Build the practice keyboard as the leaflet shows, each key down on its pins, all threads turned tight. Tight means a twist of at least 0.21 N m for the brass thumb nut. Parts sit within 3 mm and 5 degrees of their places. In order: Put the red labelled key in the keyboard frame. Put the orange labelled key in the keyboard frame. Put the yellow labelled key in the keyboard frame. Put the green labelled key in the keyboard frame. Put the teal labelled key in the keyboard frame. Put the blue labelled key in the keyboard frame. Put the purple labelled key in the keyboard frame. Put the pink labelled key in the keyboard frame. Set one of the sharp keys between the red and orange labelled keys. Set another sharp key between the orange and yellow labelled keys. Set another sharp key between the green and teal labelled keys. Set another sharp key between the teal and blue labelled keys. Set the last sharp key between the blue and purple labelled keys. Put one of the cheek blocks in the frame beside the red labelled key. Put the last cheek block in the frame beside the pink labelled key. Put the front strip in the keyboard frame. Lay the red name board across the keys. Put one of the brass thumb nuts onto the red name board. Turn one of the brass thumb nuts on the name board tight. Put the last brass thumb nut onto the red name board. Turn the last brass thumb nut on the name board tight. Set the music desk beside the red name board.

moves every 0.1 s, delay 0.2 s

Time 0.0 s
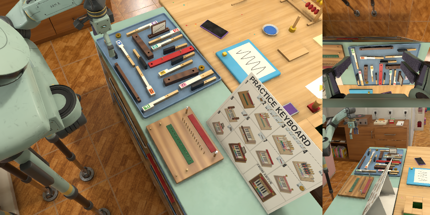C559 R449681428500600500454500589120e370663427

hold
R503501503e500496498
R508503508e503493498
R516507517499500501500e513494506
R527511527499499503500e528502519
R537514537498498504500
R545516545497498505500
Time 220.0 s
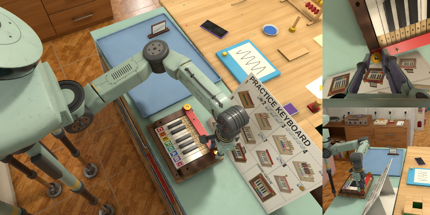C559 R554731343500600500495500600028e499681413

R501501500500538500500
R501500500500525500500
R501500499500519500500e500501500
R501501499500518500500
R501501499500518500500
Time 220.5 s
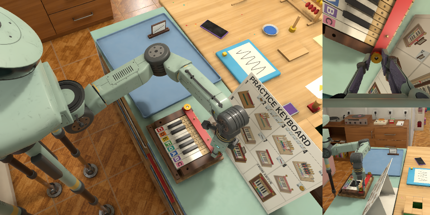C559 R554731343500600501563500577028e500685413

R501501499499520500500
R501501499499532500500e500503501
R501501499500546500500
R501501499500553500500e501506500
R501501499499552501500
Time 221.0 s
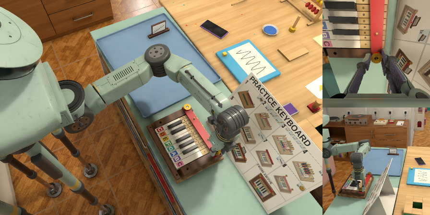C559 R554731343500600501592500538028e500686413

R501501499499553501500e500501500
R501501499499554500500e498491501
R501501499500555500500e498492501
R500501499500554500500
R500500499500554500500e501506500
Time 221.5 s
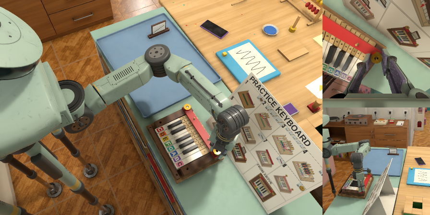C559 R554731343500600500582500443028e500687413

R500500499500555501500
R500501499500553501500e501504499
R500500499500553500500e499491499
R500501499500554500500e498489500
R500501499500551500500
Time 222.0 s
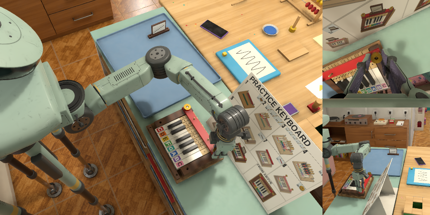C559 R554731343500600500495500400028e500689413

R500500499500532500500
hold
hold
R500500500500500500500
hold
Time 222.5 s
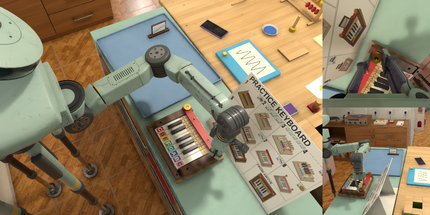C559 R554731343500600500440500420028e500687413

hold
R500501500500488500510e499497501
R500501500500474500508
R500501500500460500500e499494500
R500500500500449500500
R500499500500442500500e498491500
R500500500500442500500
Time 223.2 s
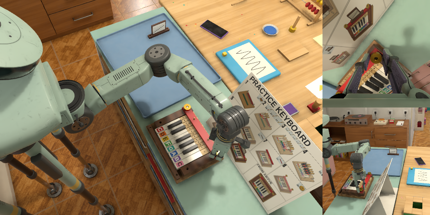C559 R554732343500600500472500404036e500686413

R500500500500442500500e498489499
R500500500500442500500
R500499500500441500500e497489500
R500500500500442500500
R500500500500442500500e497490500
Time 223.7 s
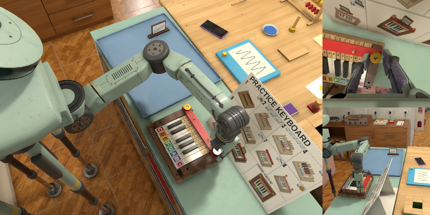C559 R554732342500600500573501431036e499681413

R500500500500442500500
R500500500500443500500e497488499
R500500500500441500500
R500499500501441500500e496487498
R500500500500442500500
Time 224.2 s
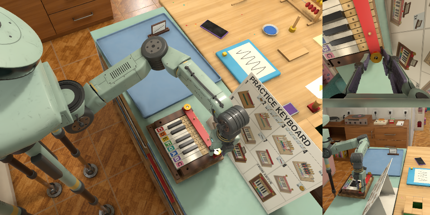C559 R554732342499600500595500532036e497675412

R500500500500443499500e499499501
R500500500500442500500
R500500500500441500500
R500500500500441500500e500501500
R500500500500441500500
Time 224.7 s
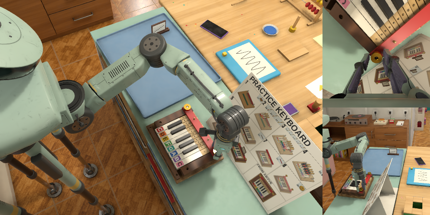C559 R554732343500600500514500599036e496672412

R500500500500442500500
R500499500500442500500e501503501
R500500500500443500500
R500501500500442500500e498492498
R500500500501446500500
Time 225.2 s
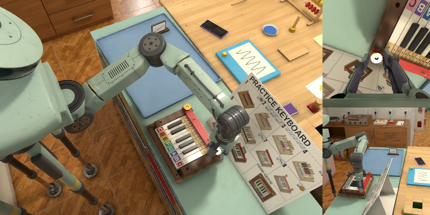C559 R554731342500600500418500557036e496672412

R500499500500466499500
hold
R500500500500498500500
hold
hold
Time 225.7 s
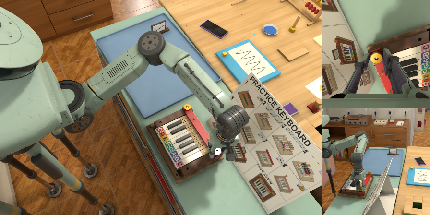C559 R554732343500600500401500486036e495669411

R500500501500512500464
R500500500500526500500e501504501
R500500500500538500500
R500500500500547500500e503510502
R500500500500552500500
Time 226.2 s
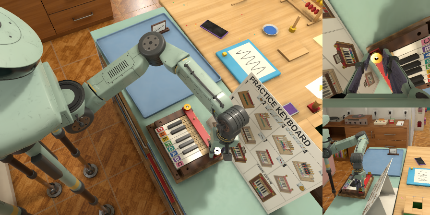C559 R554732343500600500400500505031e496670411

R500500500500553500500e503511502
R501500500500553500500
R501500500500554500500e503510501
R501500500500554500500
R501500500500553500500e503509500
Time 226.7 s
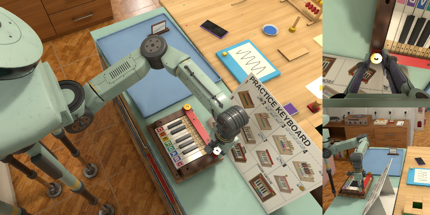C559 R554732343500600500446500584028e497676412

R501500500500553500500
R501500500500553500500e503508499
R501500500500553500500
R501500499500553500500e502507499
R501500499500553500500
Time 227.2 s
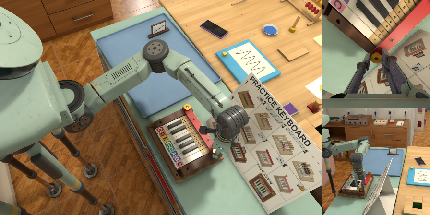C559 R554732343500600500543500590028e498681413

R501500499500552500500e502507499
R501500499500553500500
R501500499499554500500e502505499
R501500499499554501500
R501500499500553501500
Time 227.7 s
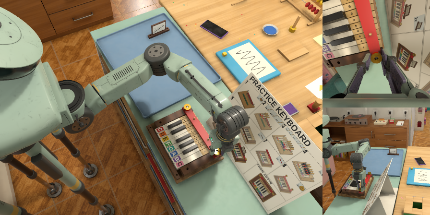C559 R554732343500600501599500514028e500685413

R500500499500553500500e501506500
R500500499500553500500
R500500499500553501500e499495500
R500500499500554501500e498489500
R500500499500554501500
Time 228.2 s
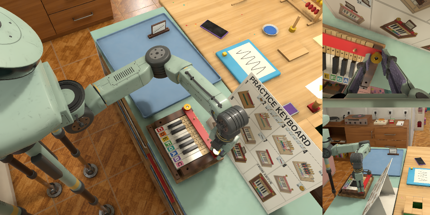C559 R554732343500600501565500424028e500689413

R500500499500553501500e501503499
R500500499500553500500
R500500499500551500500e500504501
R500500500500530500500
R500500500500510500500
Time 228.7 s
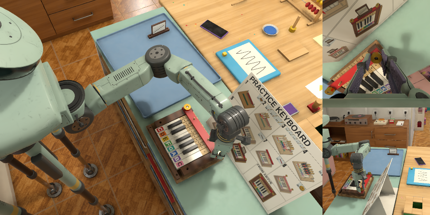C559 R554732343500600500469500405028e500688413

hold
hold
R500500500500488500510
R500500500500475500508
R500500500500460500500e499495500
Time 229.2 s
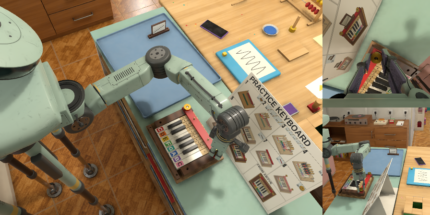C559 R554732343500600500445500417028e500688413

R500500500500449500500
R500500500500443500500e498492501
R500500500500442500500
R500500500500442500500e498491500
R500500500500442500500
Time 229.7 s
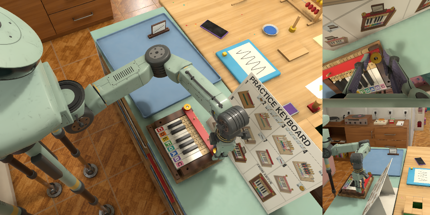C559 R554732343500600500519500402036e500686413

R499500500500443500500e498492500
R500500500500442500500
R500500500500442500500e498491500
R500500500500442500500
R500500500500442500500e497489500
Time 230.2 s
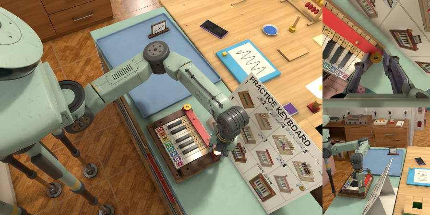C559 R554732342500600500596500471036e499682413

R500500500500442500500
R500499500500442500500e497488499
R500500500500442500500
R500500500500442500500e497488498
R500500500500443500500
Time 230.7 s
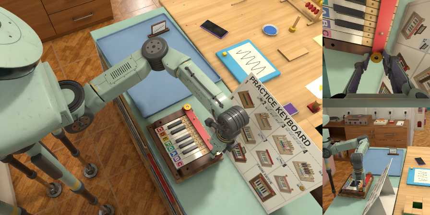C559 R554732342500600500570500571036e498676412

R500499500500443500500e497488498
R500500500500443500500e499498500
R500500500500443500500
R500500500500442500500
R500499500501443500500e501502500
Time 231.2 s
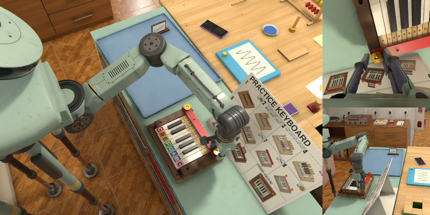C559 R554732342500600500469500595036e496672412

R500500500500443500500
R500501500500442500500
R500500501500445500500e496486497
R500499500500466499500
R500500500
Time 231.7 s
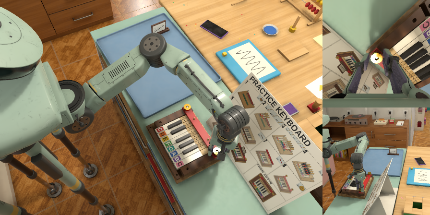C559 R554732343499600500402499517036e496671411

R500501500500498500500
hold
hold
R500500500500512500464
R500500500500526500500
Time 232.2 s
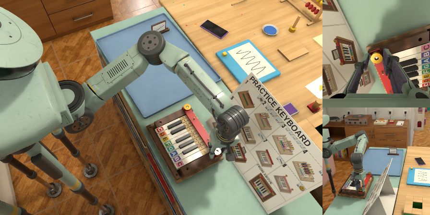C559 R554732343500600500401500486036e495668411

R500500500500539500500
R500500500500548500500e503510502
R500500500500551500500
R500500500500553500500e503510501
R501500500500554500500
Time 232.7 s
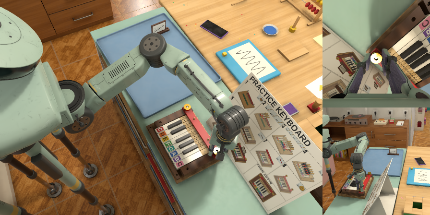C559 R554732343500600500408500540028e496672412

R501500500500553500500e504511500
R501500500500554500500
R501500500500553500500e503507499
R501500500500552500500
R501500500500553500500
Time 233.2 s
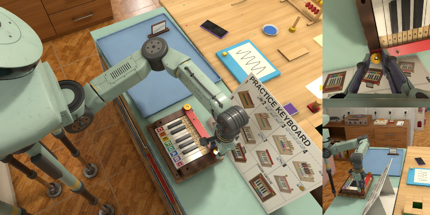C559 R554732343500600500485500599028e498679413

R501500500500553500500e502508500
R501500499500554500500
R501500499500553500500e502506499
R501500499500554500500
R501500499499553500500e502506499
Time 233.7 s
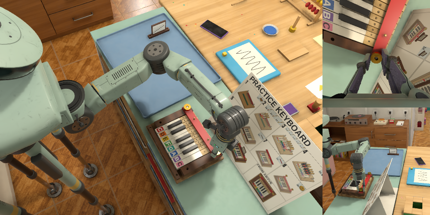C559 R554732343500600501574500567028e499683413

R501500499499552500500
R501500499500553500500
R501500499500554500500e502506499
R500500499500553501500
R500500499500553501500e501504499
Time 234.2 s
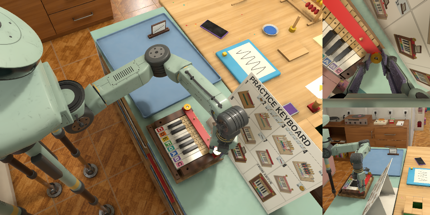C559 R554732343500600501596500473028e500687413

R500500499500554501500e501500498
R500500499500552501500e499490499
R500500499500553501500e498492501
R500500499500554501500
R500500499500554501500e502505498
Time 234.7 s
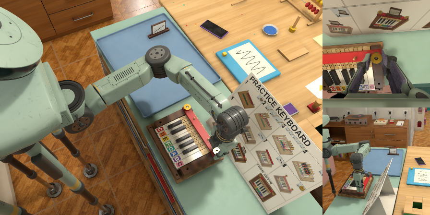C559 R554732343500600500529500404028e500687413

R500500499500551500500
R500500500500532500500
hold
hold
hold
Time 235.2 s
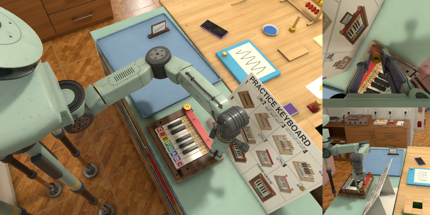C559 R554732343500600501446500416028e500689413

R500500500500488500510
R500500500500475500508e499494500
R500500500500461500500
R500499500500449500500e499494500
R500500500500444500500
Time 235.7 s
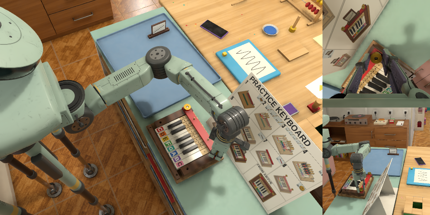C559 R554732343500600501461500408036e500688413

R500500500500442499500e498492501
R500500500500441499500
R500499500500441500500e498491500
R500500500500443500500
R500500500500442500500e498491500
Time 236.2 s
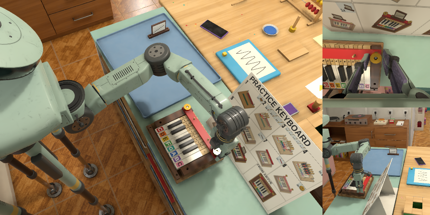C559 R554732343500600501559500419036e499685413

R500500500500442500500
R500500501500443500500e497489500
R500500500500442500500
R500500500500443500500e497488499
R500500500500442500500
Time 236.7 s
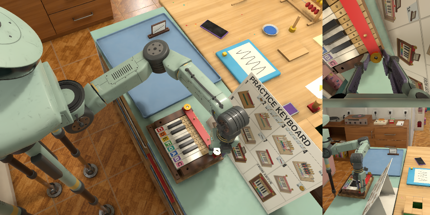C559 R554732343500600501599500515036e498680413

R500499500500443499500e497489499
R500500500500442499500
R500500500500442500500e496486498
R500500500500443500500
R500500500500442500500e500500500
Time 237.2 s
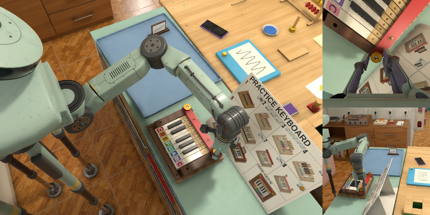C559 R554732343500600501533499594036e497674412

R500500500500442500500
R500500500500442500500
R499499499500442499500e500502501
R500500500500442499500
R500501501500442500500
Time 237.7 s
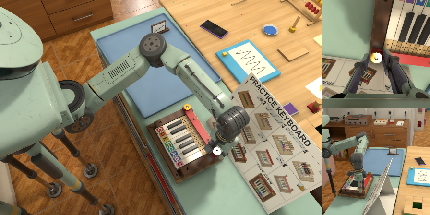C559 R554732343499600501432499573036e496671411

R500500500500446500500e497487497
R500500499500466500500
hold
R500500500500498500500
hold
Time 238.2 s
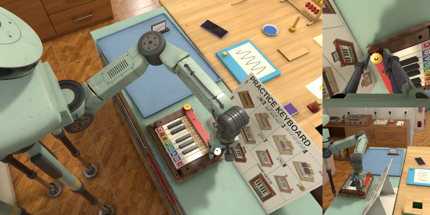C559 R554732342500600501401500489036e495668411

hold
R500500500500512500464
R500500500500526500500
R500500501500538500500e502509503
R500500501500547500500
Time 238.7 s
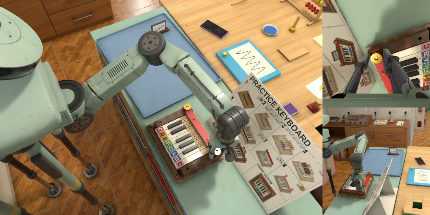C559 R554732342500600501400500494036e496669411

R501500500500553500500e503511502
R501500500500553500500
R501500500500553500500e503511501
R501500500500554500500
R501500500500553500500e503509500
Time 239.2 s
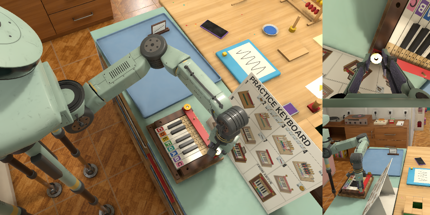C559 R554732343500600501430500572028e497675412

R501500500500553500500
R501500500500553500500e503508499
R501500500500553500500
R501500499500554500500e503509499
R501500499500553500500
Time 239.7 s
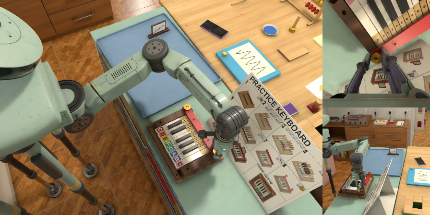C559 R554732343500600500523500597028e498680413

R501500499500552500500e502506499
R501500499500552500500
R501500499500552501500e502507499
R501500499500553501500e502504498
R501501499499553501500
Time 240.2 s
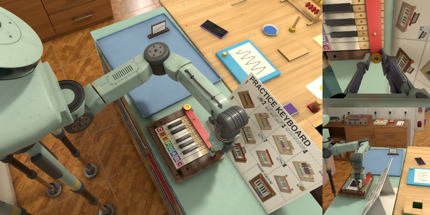C559 R554732343500600501595500532028e499685413

R500501499499553501500e502507499
R500500499500553500500
R500500499500554500500e502504498
R500500499500554501500
R500500499500553501500e499494500
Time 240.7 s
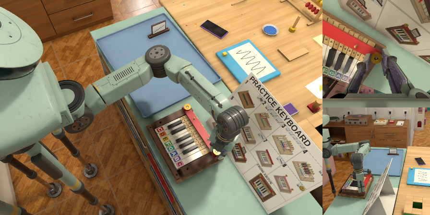C559 R554732343500600501579500438028e500688413

R500500499500554501500e499489499
R500500499500554500500
R500500499500553500500e501503499
R499500500500549500500
R500500500500532500500
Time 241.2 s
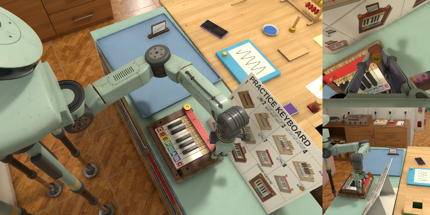C559 R554732343500600500489500401028e500688413

hold
hold
hold
R500500500500488500510
R500500500500475500508e500495499
